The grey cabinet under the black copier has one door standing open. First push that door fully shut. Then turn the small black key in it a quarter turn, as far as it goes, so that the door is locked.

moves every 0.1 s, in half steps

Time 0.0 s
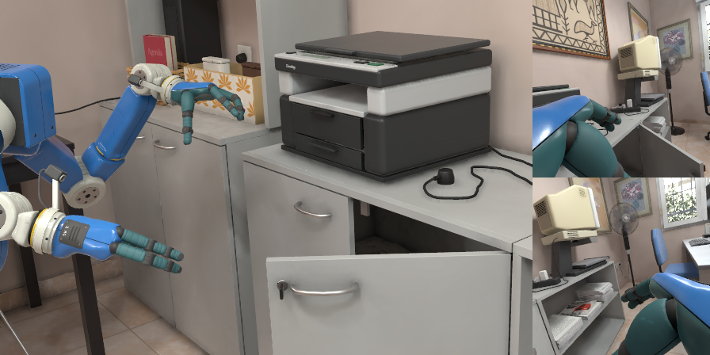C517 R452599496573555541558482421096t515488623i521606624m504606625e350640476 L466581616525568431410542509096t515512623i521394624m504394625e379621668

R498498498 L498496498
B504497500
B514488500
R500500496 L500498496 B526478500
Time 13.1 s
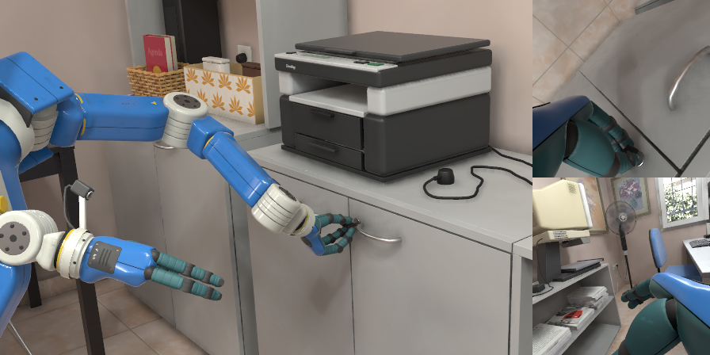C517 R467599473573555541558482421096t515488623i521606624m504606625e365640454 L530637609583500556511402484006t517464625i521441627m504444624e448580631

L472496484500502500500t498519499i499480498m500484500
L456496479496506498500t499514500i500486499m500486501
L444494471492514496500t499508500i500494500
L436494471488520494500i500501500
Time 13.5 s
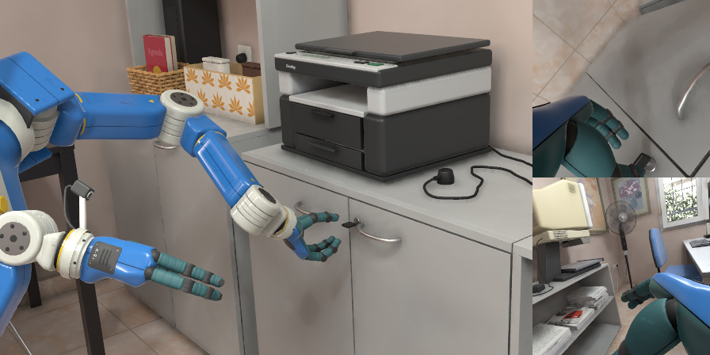C517 R467599473573555541558482421096t515488623i521606624m504606625e365640454 L522637604586500551508401487037t515479625i521426626m504428625e446579634

L434494469484526492500
L436494471484526492500
L442494473484526492500
L450494477486522492500
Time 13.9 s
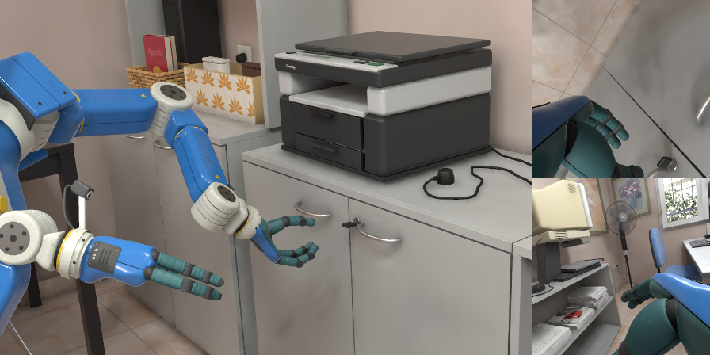C517 R467599473573555541558482421096t515488623i521606624m504606625e365640454 L510636597594500534501400498036t515479625i521428625m504428625e439576643

L458494481490518494500
L474496488494512498500
hold
L500498500500500500500
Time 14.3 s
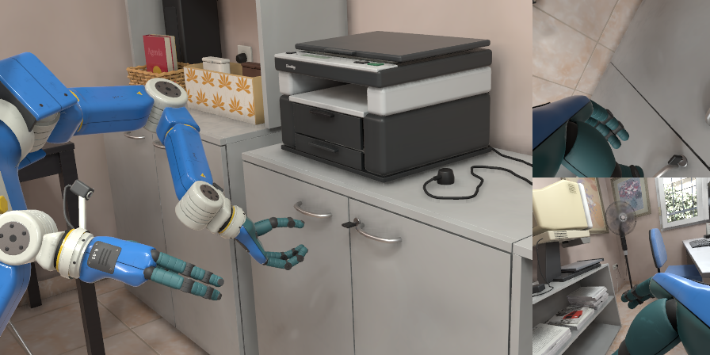C517 R467599473573555541558482421096t515488623i521606624m504606625e365640454 L505636595596500528499400502036t515479625i521428625m504428625e436575647

hold
hold
hold
hold
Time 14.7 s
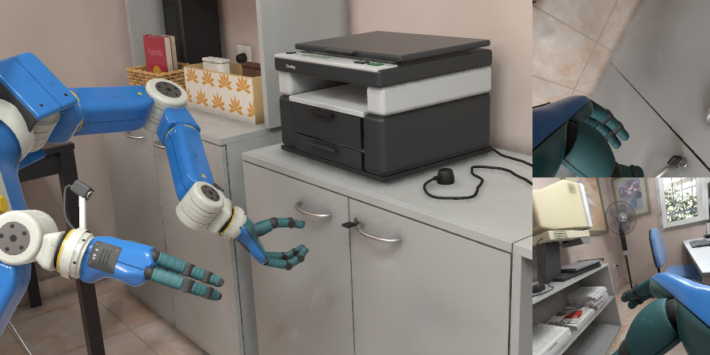C517 R467599473573555541558482421096t515488623i521606624m504606625e365640454 L506636595596500528499400501036t515479625i521428625m504428625e436575647

L498496498
hold
hold
L498496500
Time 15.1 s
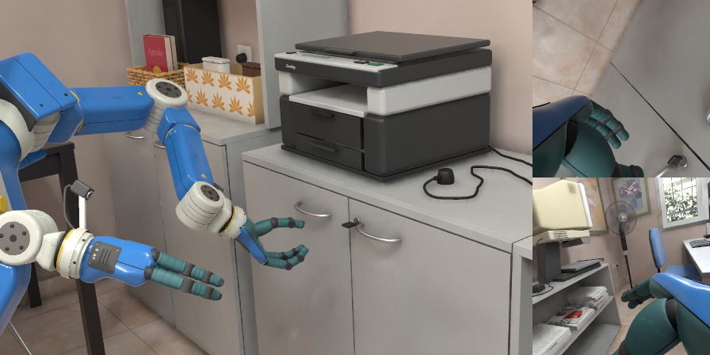C517 R467599473573555541558482421096t515488623i521606624m504606625e365640454 L506636595596500528499400501036t515479625i521428625m504428625e436575646

done
